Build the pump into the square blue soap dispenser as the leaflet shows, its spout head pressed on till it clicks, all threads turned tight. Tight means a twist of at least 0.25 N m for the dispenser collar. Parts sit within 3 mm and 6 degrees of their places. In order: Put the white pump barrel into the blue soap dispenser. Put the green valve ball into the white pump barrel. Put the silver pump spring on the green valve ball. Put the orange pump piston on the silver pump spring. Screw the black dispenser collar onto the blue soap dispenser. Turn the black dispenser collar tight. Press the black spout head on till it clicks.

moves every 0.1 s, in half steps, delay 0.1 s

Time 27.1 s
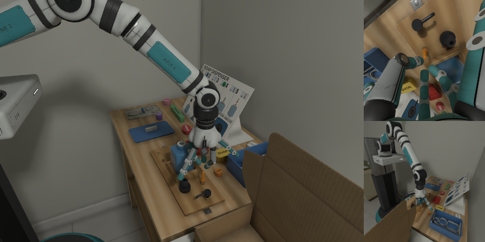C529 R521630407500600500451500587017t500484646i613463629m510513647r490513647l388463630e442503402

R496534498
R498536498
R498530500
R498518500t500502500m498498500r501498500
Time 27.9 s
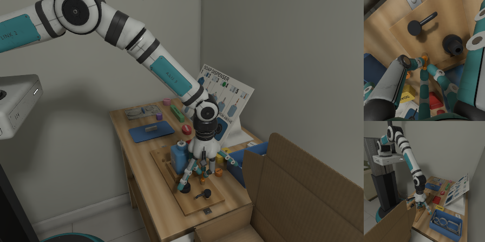C529 R520640407500600500451500587008t500488647i613463629m507509647r492510647l388463629e445509402

Rt500505500m495494502r504495500
Rt500502499m498498498r502498498
R498496498t500505496i498501502m495494493r503496496l502501502
R498484498t500509493i495502505m494492490r505494494l506502505
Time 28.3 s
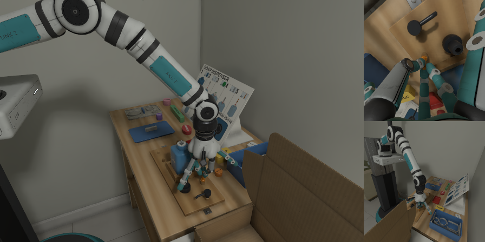C529 R520640407500600500451500587004t500489648i613463629m506507650r494508648l388463629e444509402

R498464500i493502506r505494495
R498434500t500508495i493502506l506502505
R494412502i494502505l506502505
R481404515i494502505l506502505
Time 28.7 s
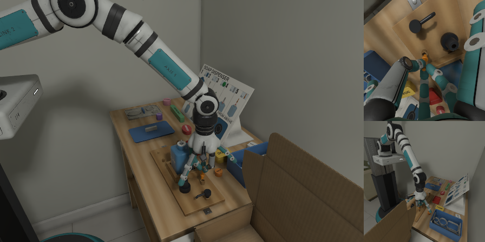C529 R520630407500600500451500587003t500490646i606465635m506507647r494508646l394465635e441500402

R468406528l506502504
R457412539i496501503l506502504
R449420546l506502504
R443432550l506502504
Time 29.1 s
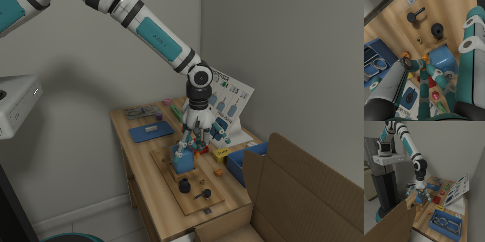C529 R513611414500600500451500587003t500490646i600467640m506507647r494508646l401468640e431483405

R445444550
R457468537
R474490522
R489500509
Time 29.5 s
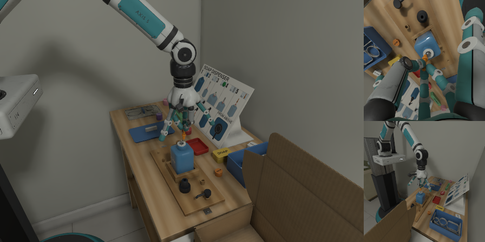C529 R503601423500600500451500587003t500490646i600467640m506508647r494508646l406469644e424475408

R496500500
hold
hold
R496506496500500496500
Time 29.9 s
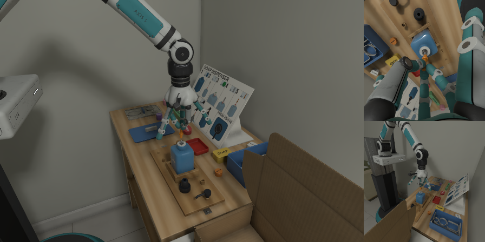C529 R502602424500600500451500587003t500490646i600467640m506508647r494508646l407470644e423475408

R496516496499500492500
R496520498499500492500
R498520498t500506497m496493496r503496497
R500516498t500502499m499498499r501498499
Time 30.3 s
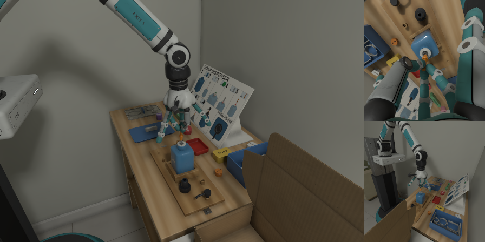C529 R501605424504600500451502587003t500491646i600467640m506507647r494508646l407470644e424475409

R498514496t500499500m500501500r500501500
R498514496
Rt500499499m501502500r500500499
Rm502502500r499500499
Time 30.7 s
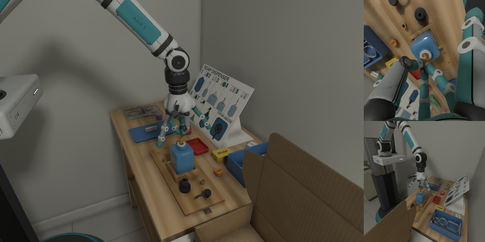C529 R502608423504600500451502587006t500489646i600467640m506508647r493510647l407470644e425477409

Rt500497500m502503500r498502499
Rt500494501i504499497m504506501r497504500l494498496
Rt500495501i509498493m503505500l489497493
Rl486495490
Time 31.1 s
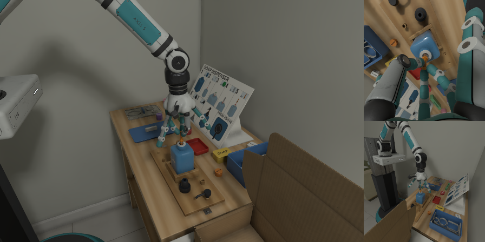C529 R502608423504600500451502587014t500485646i601467639m509512647r491512646l404469642e425477409

Ri505498496l488496490
R498496498i504498497l493498494
R498482498i504499497l494498495
R499468492500504500500i504499497
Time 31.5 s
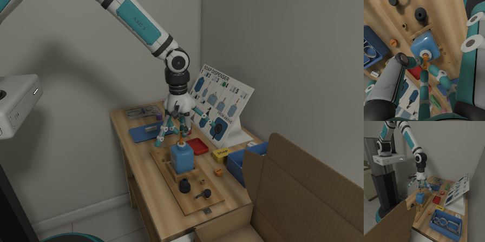C529 R502607423504600499451502587018t500483647i606465635m510514646r490514646l391464632e424476409

R502462466502510502500i504499496
R504472438502514502500t500498500i504499496m501502500r499501500
R506506421500518502500t500494500m503504500r497504500
R506546417500522502500t500494500m504505500r497505500
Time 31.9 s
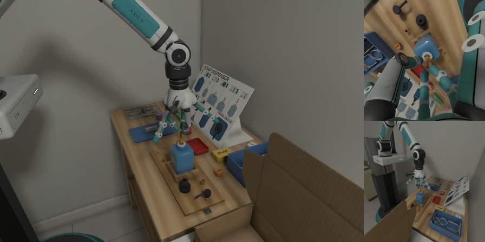C529 R503601415504600500458501591020t500482647i608465633m511515646r489514646l387463629e423474404

R505578431500522502500i502499498
R503592452500522502500i502499498
R500600470500522502500
R501596482500522502500i504499496
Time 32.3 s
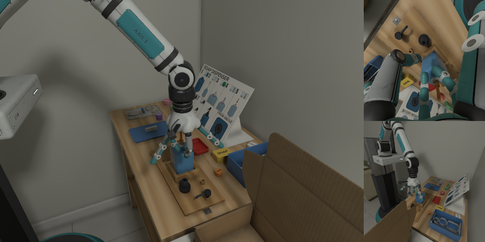C529 R504619402501600500473500596031t500477647i608465634m514519646r487519646l387463629e433485399

R497576490500516502500
R498548496500510500500i503499498
R498522500
Ri504499496
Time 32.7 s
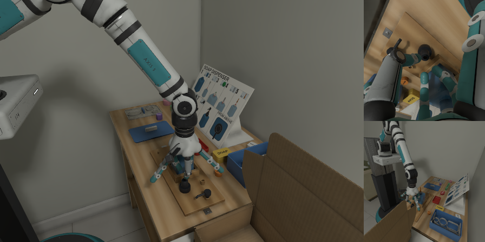C529 R504633400500600500484500599031t500477647i609465633m514519646r487519647l387463629e438493398

Ri503499497
hold
R498500498
R498512500
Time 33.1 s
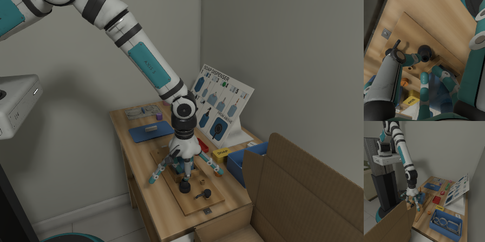C529 R504634400500600500483500599031t500477647i612464630m514519646r487519647l387463629e438493398

R498526500
R498536500
R498536500
R498528500
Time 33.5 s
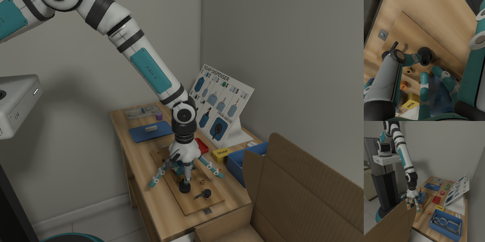C529 R504640400500600500483500599031t500477647i612464630m514519646r487519647l387463629e440498399

R498518498t500502500m499499500r501499500
R498510498t500505500m497496500r503496500
R498504498
Rt500505500m497496500r503496500
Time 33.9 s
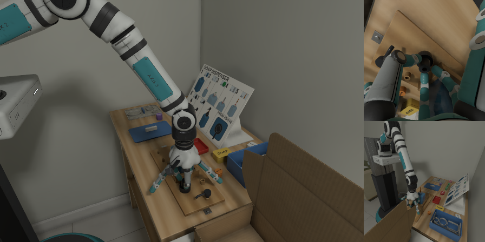C529 R504644400500600500483500599026t500480647i612464630m513517647r488517647l387463629e442500399

Rt500505500m497496500r503496500
Rt500500499m499500500r503495500
Rt500505497i499500501m497496497r503495497
R498496500t500512493i494502505m493491494r506492494l503501503
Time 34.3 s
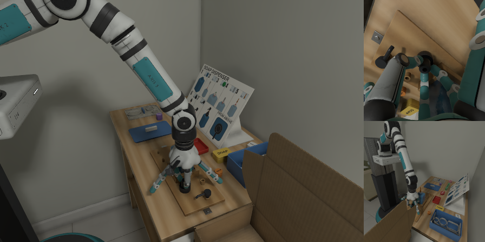C529 R504644400500600500483500599021t500482647i612464630m511515648r490515648l387463629e441500399

R498484500l506502505
R498466500500498500500i494502505m494492495l506502506
R498442500500482500500i494502505l506502505
R498424502500466500500i494502505l506502505
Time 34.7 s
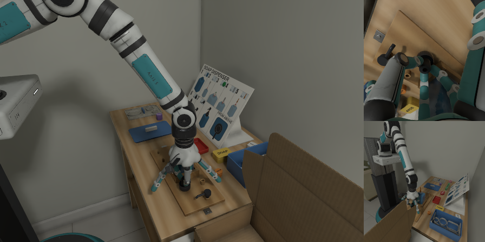C529 R504639400500600500481500598019t500483646i606466635m511515646r490513646l393465634e439495399

R499414508500454500500i494502504l506502505
R497412514500446500500t500512493i494502504m494491494r507492494l506502504
R495412520500444500500t500513492i493502504m493489493r508491493l503501502
R498414524500444500500t500515492i493502504m492488493r508490493
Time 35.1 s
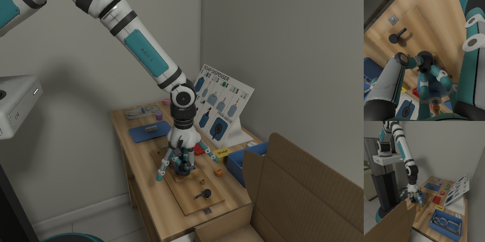C529 R504621403500600500448500585018t500483646i599468640m511514646r490513646l401468640e431483400

R496418530500446502500l503501502
R495420536500446502500i495501502
R495424542500444500500i496501502m491488492
R493426549500444500500
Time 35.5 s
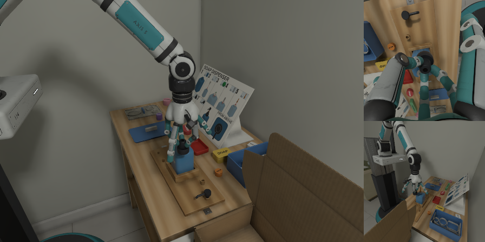C529 R503604410500600500418500558018t500484646i591470644m511514646r490513646l403468642e424475403

R494434551500448500500
R494446551500452500500
R495470540500464502500
R496490526502478502500
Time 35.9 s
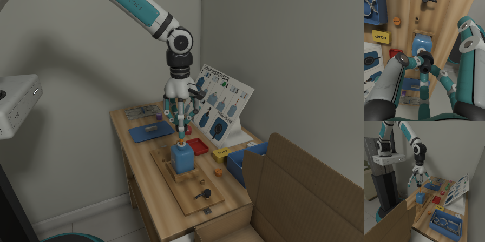C529 R502591421501600499403501523018t500484646i590471645m511514646r490513646l404468642e419470407

R499500510
R498498500500498500500i499500500r509491493
hold
hold
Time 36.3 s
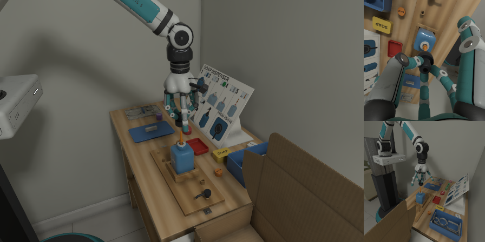C529 R502591424500600500401500517018t500484646i589471645m511514646r491513646l404468642e419470408

R498516498
R498536496
R498550496498500500500
R498554496
